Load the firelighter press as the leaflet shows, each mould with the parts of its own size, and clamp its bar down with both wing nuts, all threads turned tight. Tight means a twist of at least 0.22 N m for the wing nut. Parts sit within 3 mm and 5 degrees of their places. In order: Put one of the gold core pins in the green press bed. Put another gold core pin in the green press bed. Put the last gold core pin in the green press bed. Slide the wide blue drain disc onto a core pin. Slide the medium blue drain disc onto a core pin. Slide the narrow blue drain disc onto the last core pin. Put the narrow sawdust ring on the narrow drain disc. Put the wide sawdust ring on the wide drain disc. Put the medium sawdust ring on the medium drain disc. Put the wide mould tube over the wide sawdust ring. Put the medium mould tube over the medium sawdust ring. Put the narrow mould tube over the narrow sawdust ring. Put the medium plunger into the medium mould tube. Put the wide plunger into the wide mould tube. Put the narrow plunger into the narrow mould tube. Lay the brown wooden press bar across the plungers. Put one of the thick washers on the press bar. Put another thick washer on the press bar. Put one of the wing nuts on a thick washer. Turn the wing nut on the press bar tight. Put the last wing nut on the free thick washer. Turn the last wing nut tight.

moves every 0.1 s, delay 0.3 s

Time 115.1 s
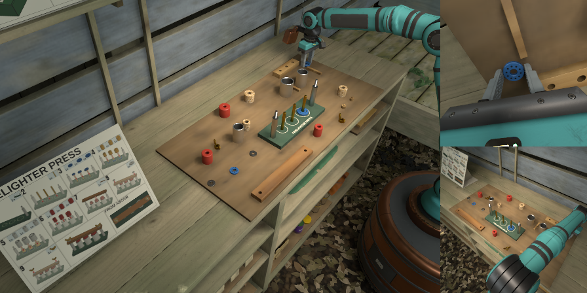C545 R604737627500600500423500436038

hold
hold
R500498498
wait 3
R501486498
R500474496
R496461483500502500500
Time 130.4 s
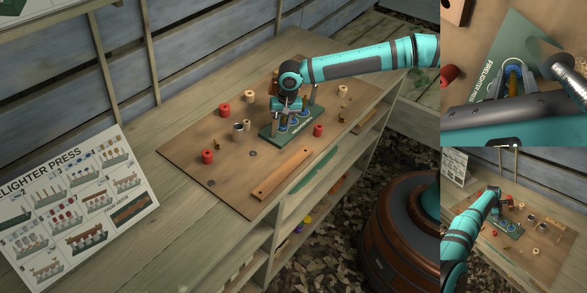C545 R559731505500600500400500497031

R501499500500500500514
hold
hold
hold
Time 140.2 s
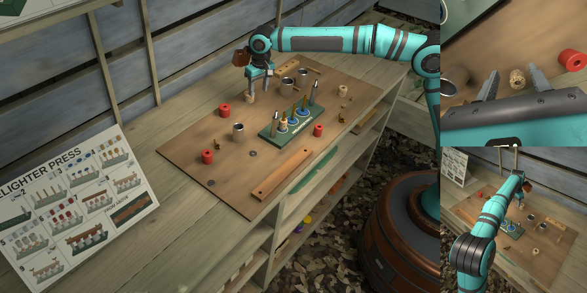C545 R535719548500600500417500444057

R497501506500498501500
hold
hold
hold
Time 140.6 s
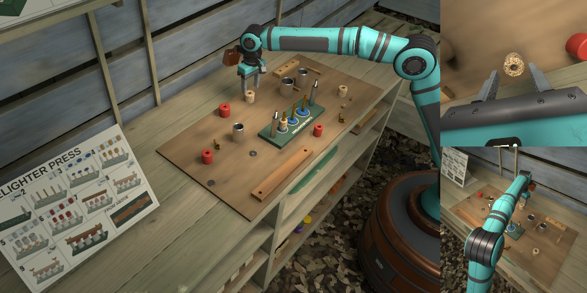C545 R530723557500600500423501436057

R501506499
R501512499
R501517499
R501518499
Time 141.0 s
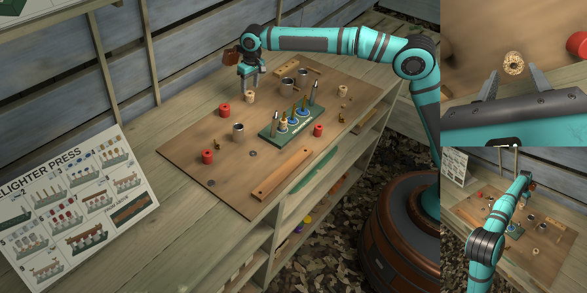C545 R530723557500600500423500436057

R501516499
R501513500
R501508500
R501504500
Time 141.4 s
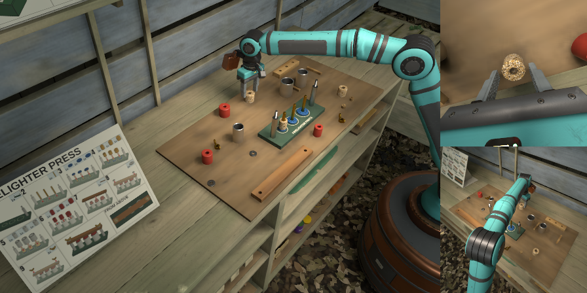C545 R530730557500600500423500436057

hold
R501499500500500500477
hold
hold
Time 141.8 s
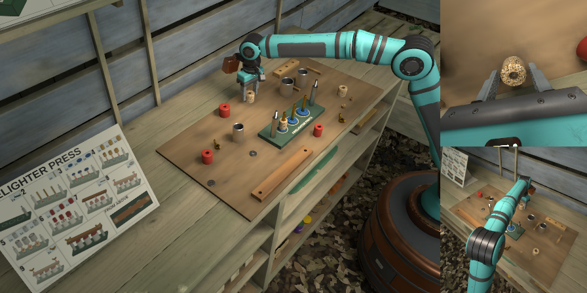C545 R530732557500600500423500436057

hold
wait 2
R502488499500499500500
R504477498500497500500
R513463493500492500500
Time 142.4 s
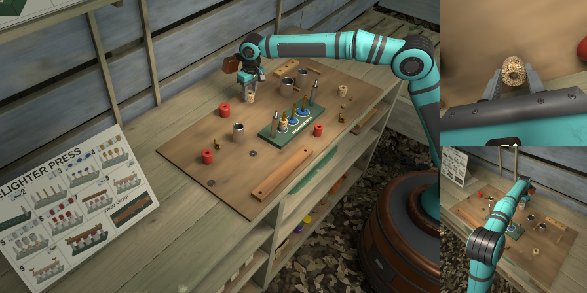C545 R530732557500600500423500436043

R523456488500487500500
R534453482500482500500
R542455479500479500500
R546460476500478500500
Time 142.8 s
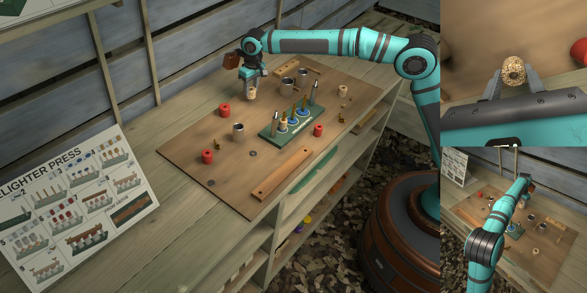C545 R533723555500600500428500430043

R549464475500477500500
R551467474500476500500
R552469473500476500500
R553471473500477500500
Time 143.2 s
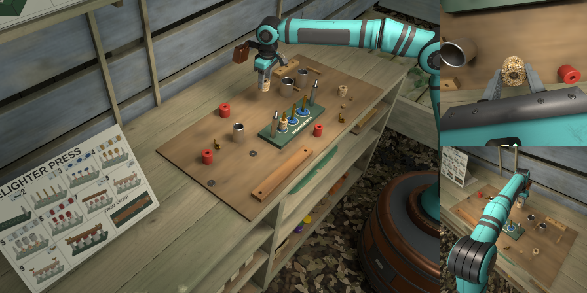C545 R548709548500600500448500415043

R553474473500478499500
R551479474499481499500
R546484476499484499500
R536491482499489500500
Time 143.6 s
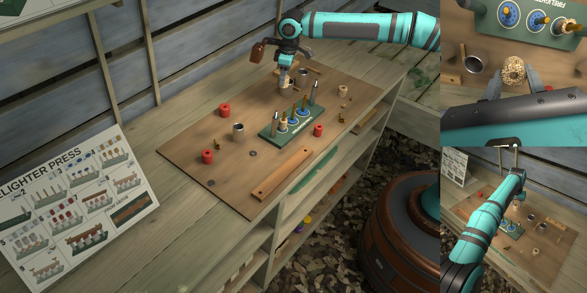C545 R565699538500600501473501404043

R525497488500492500500
R514500494
hold
R502499499
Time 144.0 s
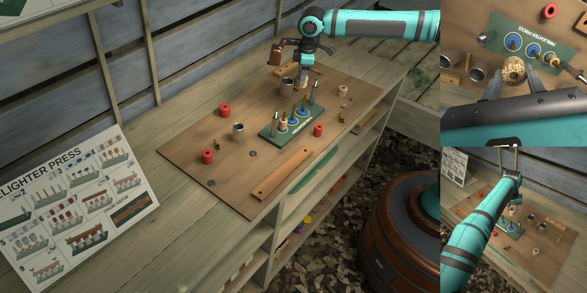C545 R578696532500600500489500401043

hold
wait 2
R506508499
R511518499
R512525499
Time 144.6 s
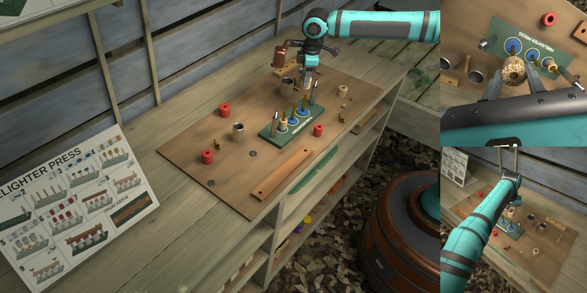C545 R579696531500600500490500400043

R508525499
R504522499
R502519500
R501522500
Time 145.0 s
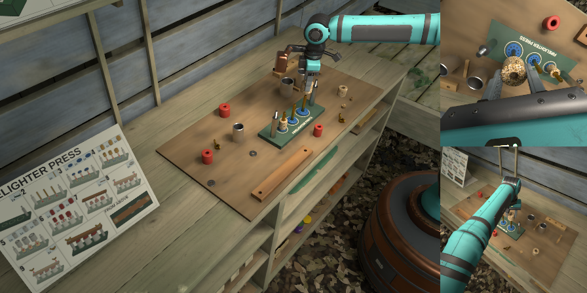C545 R582703531500600500490500400043

R501529500
R501537500
R501541500
R501536500
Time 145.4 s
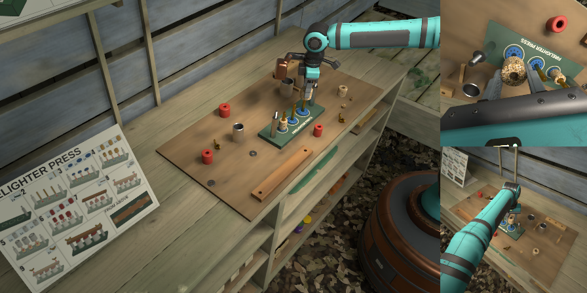C545 R583711531500600500490500400043

R501526500
R501514499
hold
hold
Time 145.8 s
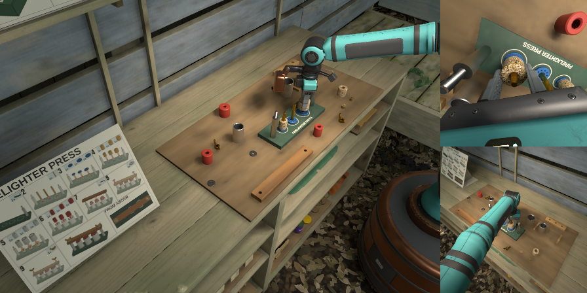C545 R582724531500600500490500400043

hold
R501500500500500500514
hold
hold
hold
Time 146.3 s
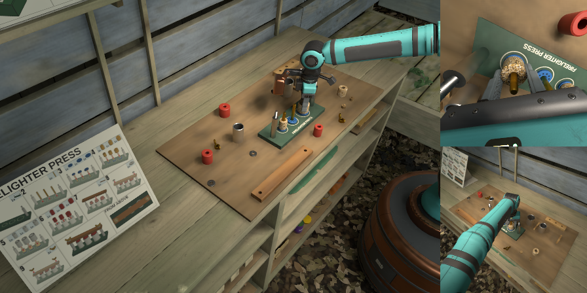C545 R583726531500600500490500400043

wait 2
R500488500
R500475500
R501458500
R502445500
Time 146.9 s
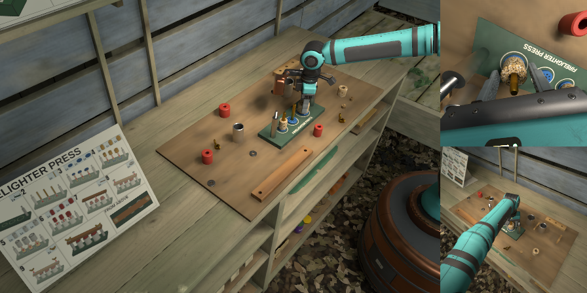C545 R583725531500600500490500400057

R503438501
R507438504
R521450514
R535466524500500500493
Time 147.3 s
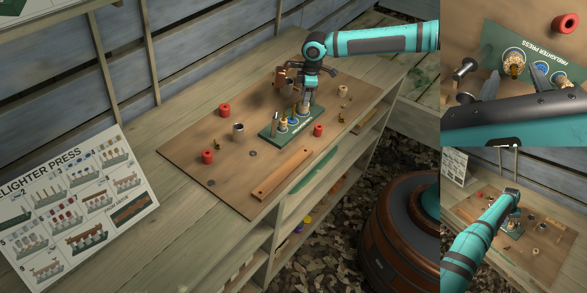C545 R583709531500600500490500400057

R547487532
R551504536
R552516536
R550522536
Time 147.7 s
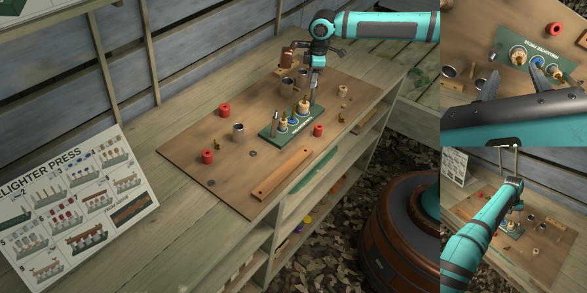C545 R590697536500600500490500400050

R549526535
R548530534
R547533533
R546535531
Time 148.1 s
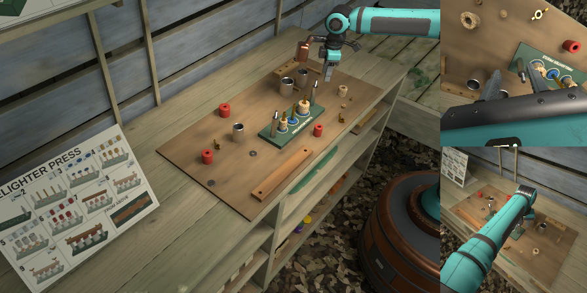C545 R609703550500600500490500400050

R542535528
R536533524
R527527518
R519519513
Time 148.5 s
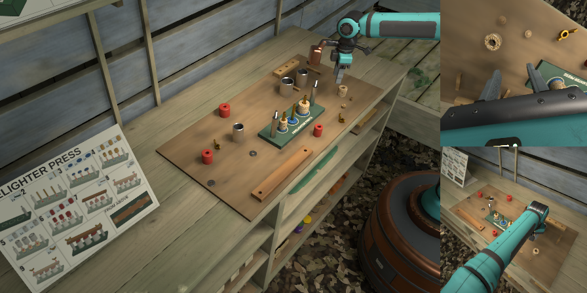C545 R623713559500600500490500400050

R511510507
hold
hold
hold
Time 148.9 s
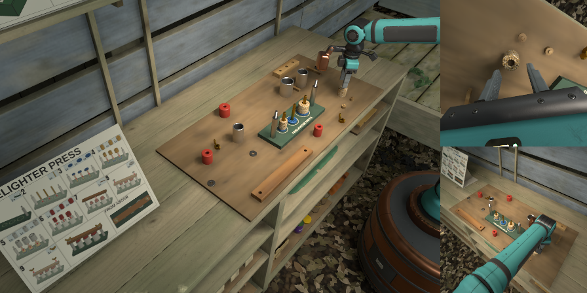C545 R631722566500600500490500400050

R500499499
hold
hold
R500499498
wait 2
R500499499
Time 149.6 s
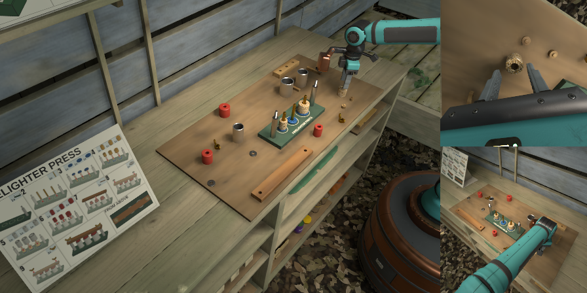C545 R632723566500600500490500400050

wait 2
R500506499
R500513499
R500518499
R501518499
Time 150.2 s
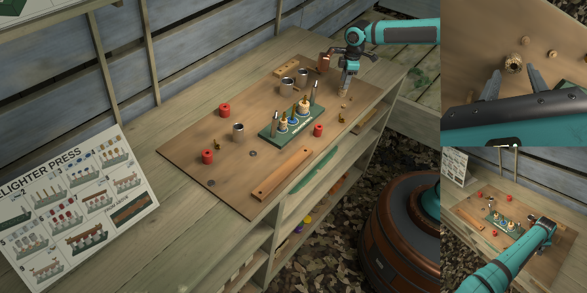C545 R632723566500600500490500400050

R501516499
R501513499
R501508499
hold
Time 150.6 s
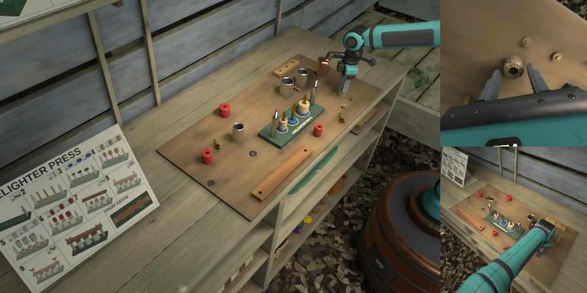C545 R632730566500600500490500400050

hold
R500499499500500500477
hold
hold
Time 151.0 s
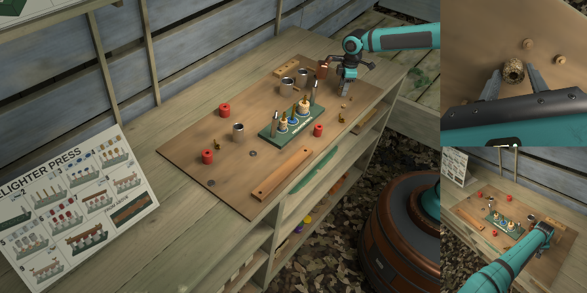C545 R632732566500600500490500400050

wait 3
R501487500
R500473499
R498454497
R494442493
